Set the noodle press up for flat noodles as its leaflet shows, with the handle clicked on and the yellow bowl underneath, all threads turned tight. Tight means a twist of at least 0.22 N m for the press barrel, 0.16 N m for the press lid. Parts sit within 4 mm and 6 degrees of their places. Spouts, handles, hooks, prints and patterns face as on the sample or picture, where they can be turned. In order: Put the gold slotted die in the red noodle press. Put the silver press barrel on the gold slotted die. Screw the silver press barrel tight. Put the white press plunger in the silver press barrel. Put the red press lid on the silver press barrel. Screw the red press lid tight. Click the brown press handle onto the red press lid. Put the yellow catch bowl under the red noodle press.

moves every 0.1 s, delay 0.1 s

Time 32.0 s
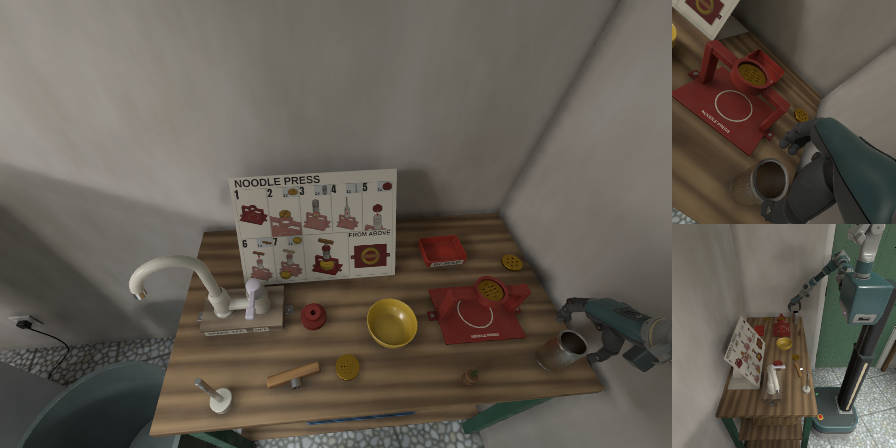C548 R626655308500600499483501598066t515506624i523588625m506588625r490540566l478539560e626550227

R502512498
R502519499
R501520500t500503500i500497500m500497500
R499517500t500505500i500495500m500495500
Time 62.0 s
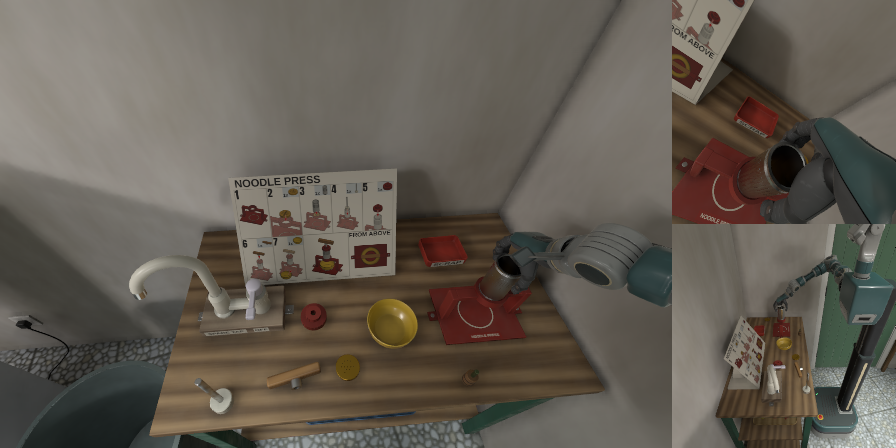C548 R594638336500600499494501600066t515506624i524587625m507587626r491540566l479539560e626557243

R499499500501470500500
R499500500501470500500
R498499500501469500500
R497499500501468500500
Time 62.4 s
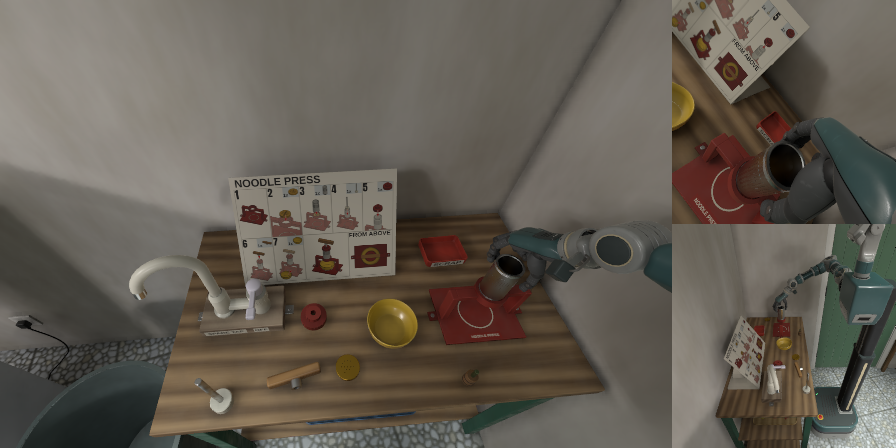C548 R594638336501600499454501589066t515506624i524587625m507587626r491540566l479539560e626558243

R497499500500464500500
R496499500500456500500
R496499500501448500500
R496499499501443501500e487528540
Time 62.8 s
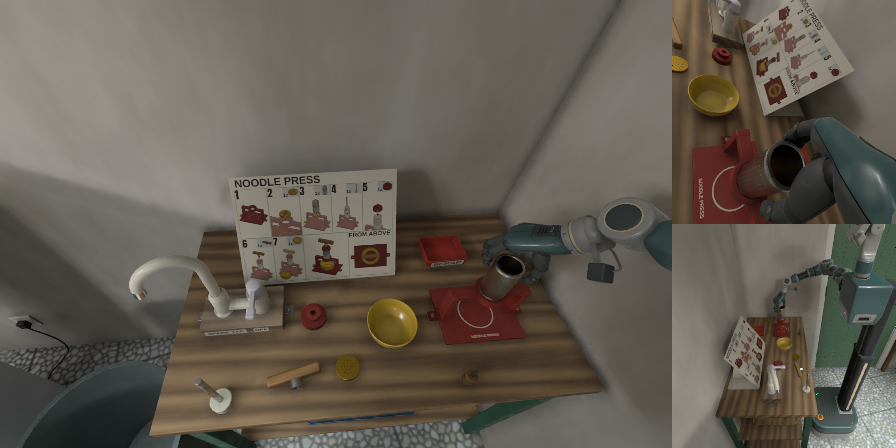C548 R593637337501600500415501552066t515506624i524587625m507587626r491540566l479539560e625563249

R496499499500441500500
R497498499500441499500
R497499498500441499500
R498500497500441499500
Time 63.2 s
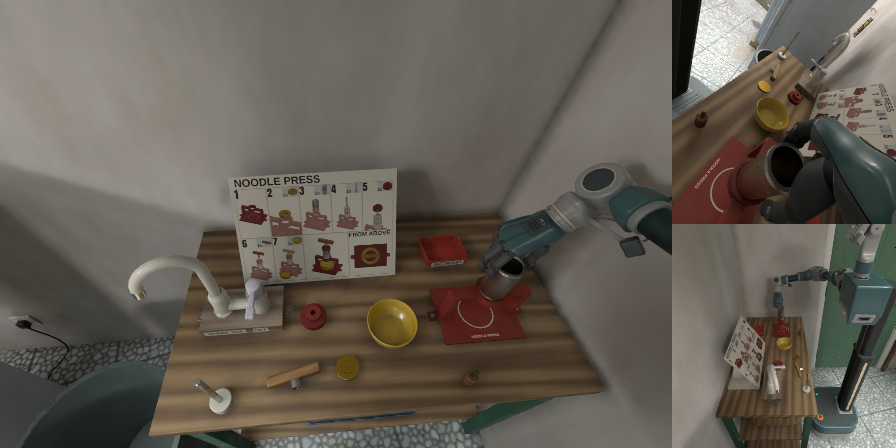C548 R592637336500600500403500475066t515506624i524587625m507587626r491540566l479539560e618574265

R498500497500440499500t500504500i499495500m500495500e475508539
R499499497500440499500t500505500i499494500
R499499497500449498500i500494500m500495500e485495524
R499500496500469498500t500504500i500495500m500495500
